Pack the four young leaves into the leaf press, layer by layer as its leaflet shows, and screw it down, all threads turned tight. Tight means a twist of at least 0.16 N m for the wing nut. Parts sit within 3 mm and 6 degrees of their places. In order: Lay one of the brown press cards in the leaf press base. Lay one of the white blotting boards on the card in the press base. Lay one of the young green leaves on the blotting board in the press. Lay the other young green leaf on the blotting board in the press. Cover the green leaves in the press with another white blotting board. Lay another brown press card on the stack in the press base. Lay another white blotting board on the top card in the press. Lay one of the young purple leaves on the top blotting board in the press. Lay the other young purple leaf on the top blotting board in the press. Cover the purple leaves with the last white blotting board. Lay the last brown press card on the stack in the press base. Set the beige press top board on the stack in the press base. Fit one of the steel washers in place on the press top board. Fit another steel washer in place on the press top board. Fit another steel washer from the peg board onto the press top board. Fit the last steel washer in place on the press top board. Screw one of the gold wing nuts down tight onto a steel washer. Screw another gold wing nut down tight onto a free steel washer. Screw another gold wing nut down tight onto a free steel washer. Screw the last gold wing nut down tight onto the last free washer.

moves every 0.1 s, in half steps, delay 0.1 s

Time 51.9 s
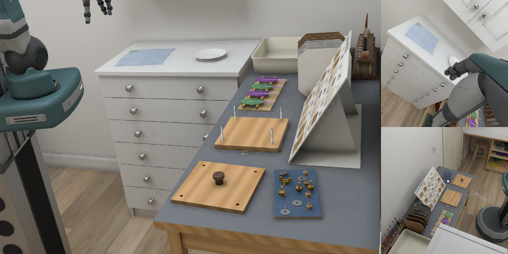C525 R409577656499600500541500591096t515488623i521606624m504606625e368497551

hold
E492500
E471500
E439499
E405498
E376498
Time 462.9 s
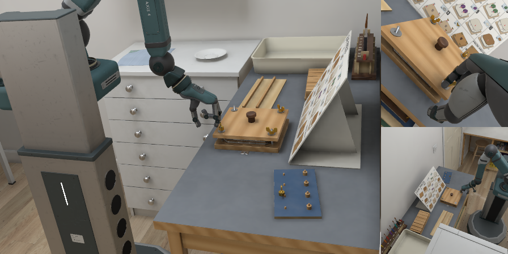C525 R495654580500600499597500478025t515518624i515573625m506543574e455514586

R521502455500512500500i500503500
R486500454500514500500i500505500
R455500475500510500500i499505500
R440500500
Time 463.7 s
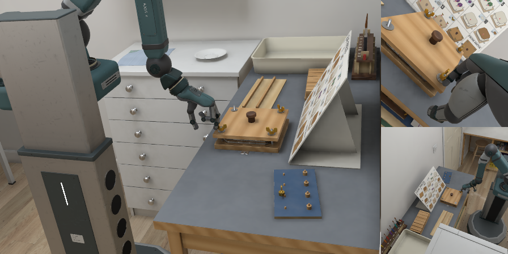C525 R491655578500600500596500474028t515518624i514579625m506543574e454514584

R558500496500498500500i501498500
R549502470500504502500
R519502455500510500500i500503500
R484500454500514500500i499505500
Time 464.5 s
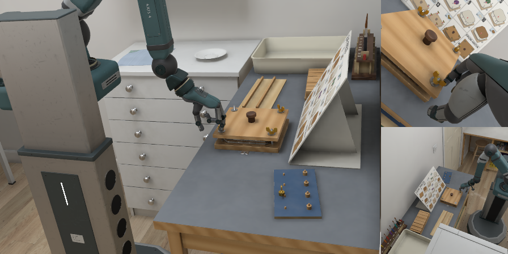C525 R494655574500600499596500471029t515518624i515580625m506543574e454515582

R517502541500486500500i501495500
R547502524500490502500i501495500
R558500496500498502500
R549502470500506500500i501500500
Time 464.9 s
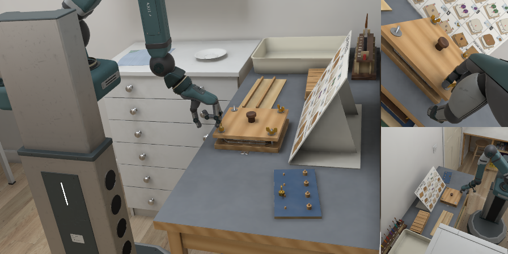C525 R494655580500600499597499477026t515518624i514575625m506543574e456515586

R519502455500510500500i501503500
R482500455500514500500i500504500
R453498478i499504500
R440500504i499502500
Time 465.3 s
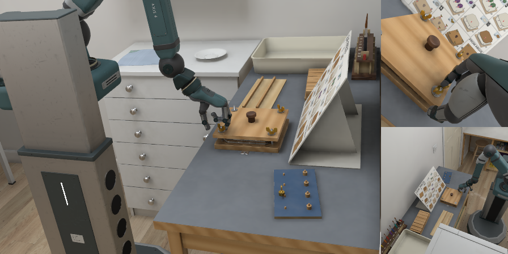C525 R500655574500600500596500472026t515518624i516575625m506543574e456516583

R455500530500494500500i499498500
R481500545500488500500
R519500539500488500500i500494500
R545502526500490500500i501495500
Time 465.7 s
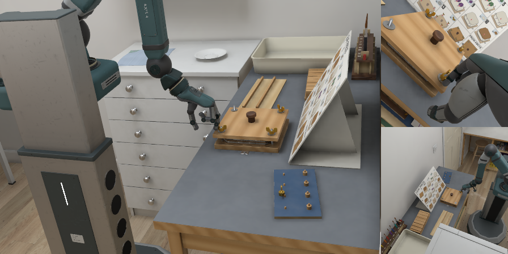C525 R492655578500600499597500474028t515518624i514579625m506543574e455515584

R540502513
hold
hold
R502500502i500503500
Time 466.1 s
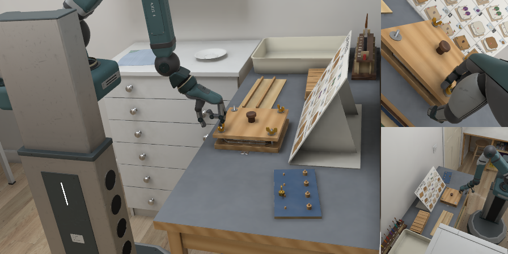C525 R498655581500600500598500478025t515518624i515572625m506543574e456516587

R504500498
R513500482500504500500i500503501
R523500465500508500500i499504501
R517500469
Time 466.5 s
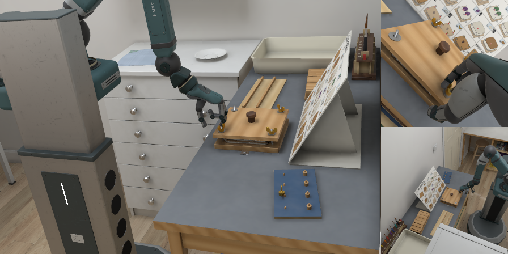C525 R499655580500600499597500478026t515518624i516573625m506543574e457516586

R507500484i499504500
hold
Ri499503500
hold
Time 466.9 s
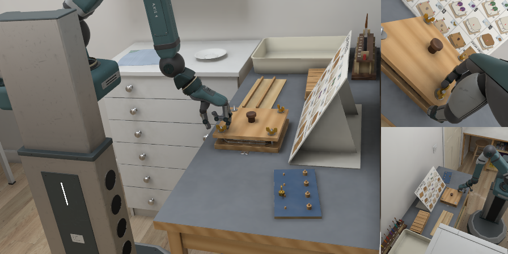C525 R501655577500600499597500475027t515518624i515576626m506543574e457516585

R498498494500502500500
R496498490500504500500
R492498486500504500500
R486500486500504500500i499500499
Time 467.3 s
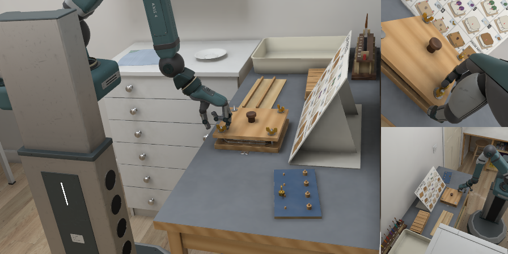C525 R501655576500600499597500475027t515518624i515576626m506543574e456516584

R482500489500504500500
R478500491500504500500
R474498491500504500500i498495499
R470498491500504500500i498492499
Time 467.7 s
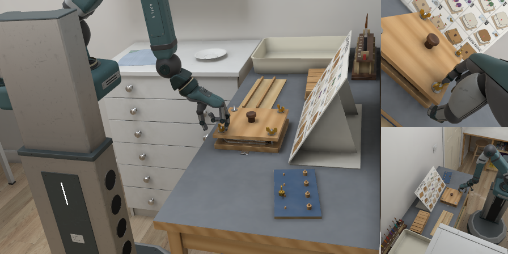C525 R498655574500600499596500472030t515518624i516582625m506543574e456516583

R476500491i498488499
Ri498483499
Ri498479499
Ri498476499
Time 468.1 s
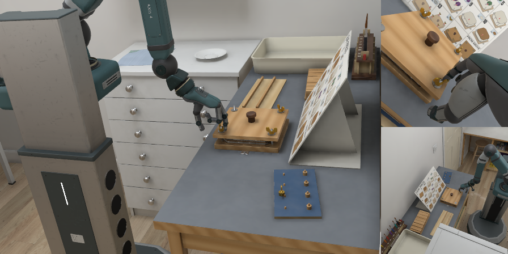C525 R496655574501600499596499472033t515518624i517589625m506543574e455515583

Ri498474498
Ri498472497
Ri498471496
R482500493502504502500i499469496
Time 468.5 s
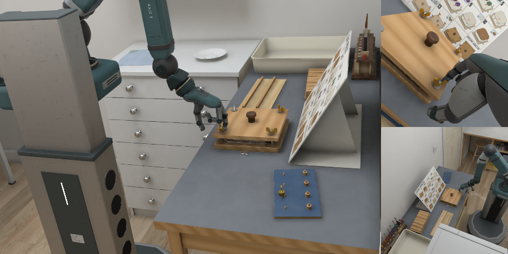C525 R497655574501600499596499472032t515518624i517587626m506543574e455515583

Ri499468495
Ri500467494
Ri501466493
Ri502465492
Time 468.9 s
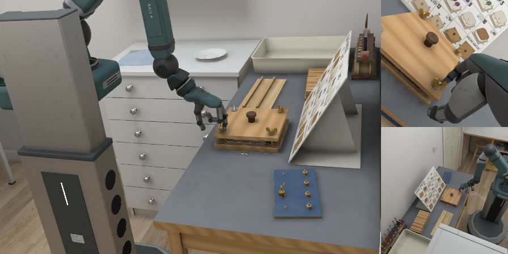C525 R497655574501600499596499471031t515518624i515584626m506543574e455515583

Ri503464492
Ri504463491
Ri504463490
Ri504462490
Ri504462489
Ri504462489
hold
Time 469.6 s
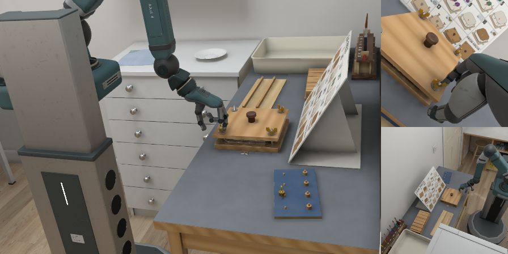C525 R498655574501600499596499471029t515518624i515581626m506543574e455515583

Ri504462489
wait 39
R486500494500502502500
R500500494500500502500
R508500496
R510500500500500502500
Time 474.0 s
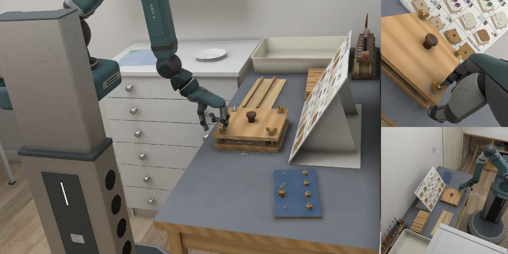C525 R500655574501600499596499472025t515518624i514572625m506543574e456516583

R504498500
R494494500500500502500i503480492
R490472500i502485494
R492450496500502500500t500504500i500493499
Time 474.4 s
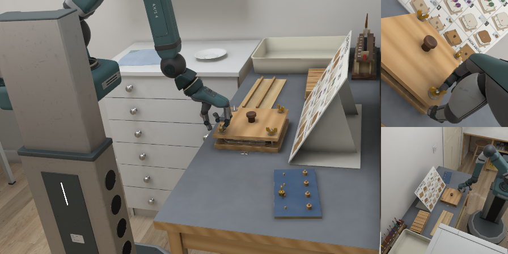C525 R502655573500600500596500472020t515518624i516562623m506543574e456516583

R505456464500508500500t499506500i499504502
R524478427498514500500i498514504
R539500405498516502500t500502500i499510503
R541508401498518500500t500504499i500499500m500500499
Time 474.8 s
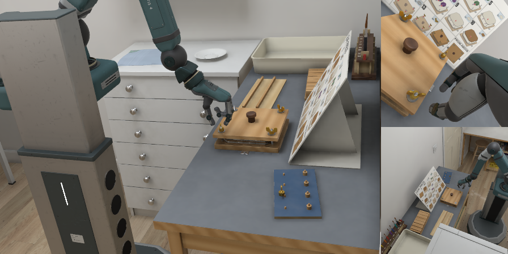C525 R505648564500600499594500466016t515523624i515566624m506543574e450511582

R539510399498516500500t500501500i500502501m499500500
R537512397498516500500t500506499i500497499m500500499
R539514397498514500500t500499500i500502500m500500501
R539514397498512500500t500503499i500496499m500500499
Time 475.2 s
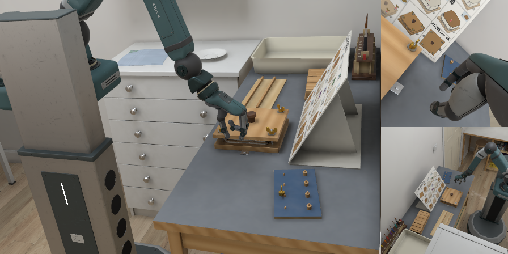C525 R513650544499600499589500455013t515527624i515565625m506543574e453517573

R537514399498512500500t501506499i501493499m500500497
R537514399498512500500t501511498i501490498
R537514399498510500500m500500497
R539514397496508500500t500494502i499508502m500500502
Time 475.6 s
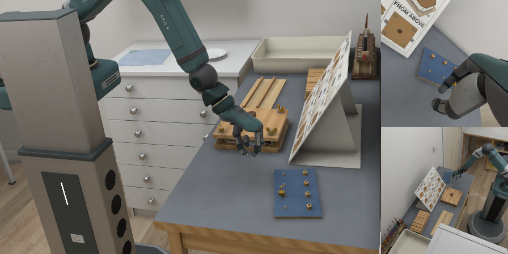C525 R521653523498600498585501448002t516534622i516558623m506543571e456525563

R537514399496508500500t499491502
R537516403498508500500
R533520413498508500500m500500502
R526524429
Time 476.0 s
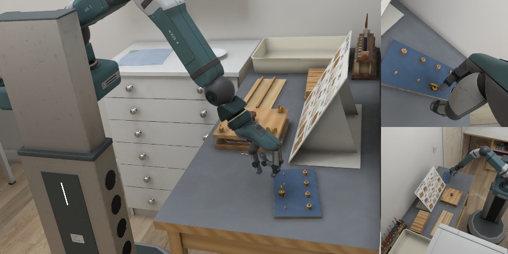C525 R528656505497600497583501444013t515527624i515566626m506543573e458536555

R515516459498502498500
R504506486
R498500498
hold
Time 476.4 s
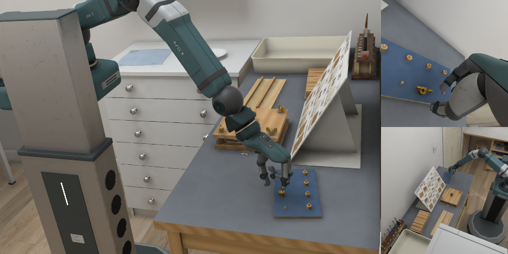C525 R532660496497600497581500442014t515526624i515567626m506543574e460544550

R502502500
R514512502
R524524503500498500500
R520530501
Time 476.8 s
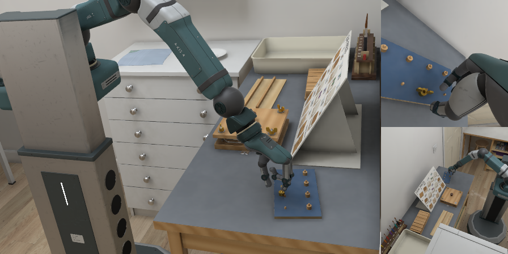C525 R533660496498600496581500442014t515526624i515567626m506543574e460545550

R508530502
R502518502
R500506502
hold
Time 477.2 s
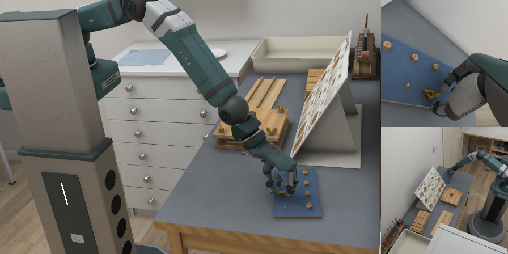C525 R536666496498600497582500443014t515526624i515567626m506543574e462551550

Rt500504500i500494500
hold
Rt500504500i500494499
Rt500504500i500494499
Ri501495500
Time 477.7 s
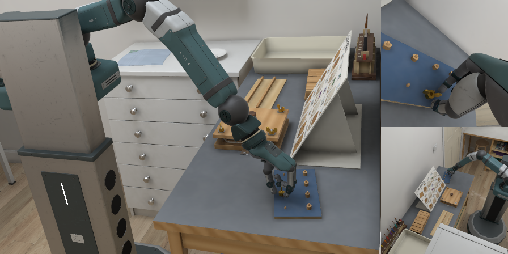C525 R535666496498600497582500443008t515530624i515561626m506543574e462551550

Rt500503500
Rt500504500i500496500
Rt500504500i500495500
Rt500504500i500495500
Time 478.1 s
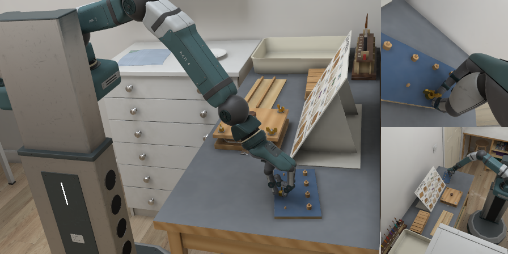C525 R535666496498600497582500443001t515534624i516556626m506543574e462551550

Rt500504500i501496500
Rt500504500
Rt500502499i501495498
Rt500507498i501490497m500500498
